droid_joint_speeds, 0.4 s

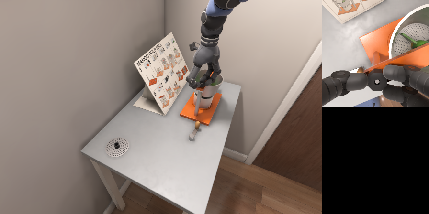R joints 132 24 -142 98 -54 33 -109, 823 -209 201, 1 0 -100, -5 -100 0, 20, tips 0 -22 159, 15 20 160, -15 21 160. Torso joints 561. Base. Camera 453 280 618, 59 -44 -68, -60 -80 -1

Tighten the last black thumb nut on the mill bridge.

[-0.06, 0.06, 0.12, -0.02, -0.14, -0.04, 0.63, 0.97, 0.000, 0.006, -0.006, 0.000, -0.012, -0.004, 0.000, -0.013, -0.004, 0.000, 0.000, 0.000, 0.000]
